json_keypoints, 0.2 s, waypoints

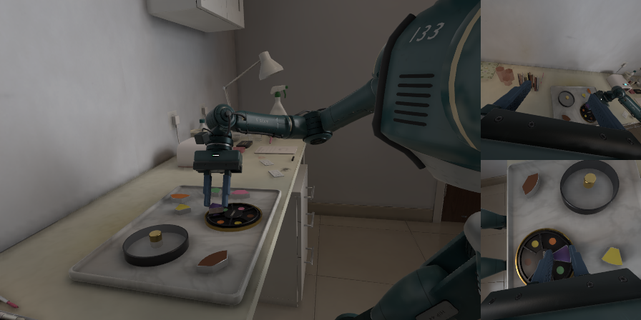R 484 -107 51, -4 49 -87, 100 9 1, 31. L 381 234 423, 83 -29 -47, -29 -95 8, 110. Base. Camera 242 510 332, 26 -93 -27, -96 -26 -6
{"right": {"points": [488.1, -165.4, 155.6, 457.9, -108.9, 50.9, 509.2, -104.5, 51.2]}, "left": {"points": [281.4, 268.6, 479.5, 362.5, 171.8, 427.6, 400.1, 295.9, 417.8]}, "base": [0.0, 0.0, 0.000]}

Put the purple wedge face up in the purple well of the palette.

{"right": {"points": [488.3, -165.5, 149.9, 462.9, -108.7, 45.2, 504.5, -105.0, 45.4]}, "base": [-0.1, 0.0, 0.000]}
